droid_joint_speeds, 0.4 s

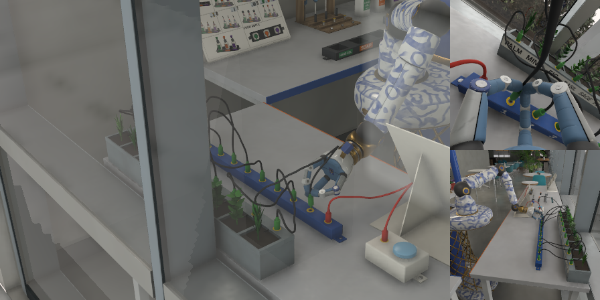R joints -55 66 -27 113 29 -57 109, 632 223 84, 96 11 -28, 12 -99 2, 3, tips 0 -13 133, 1 3 134, -10 6 132. Torso joints 576. Base. Camera 1644 1354 1013, -50 -73 -47, -81 59 -5

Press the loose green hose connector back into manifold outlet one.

[-0.01, -0.02, 0.00, 0.03, 0.01, -0.01, 0.00, 1.00, 0.000, 0.000, 0.000, 0.000, 0.000, 0.000, 0.003, -0.001, -0.002, 0.000, 0.000, 0.000, 0.000]
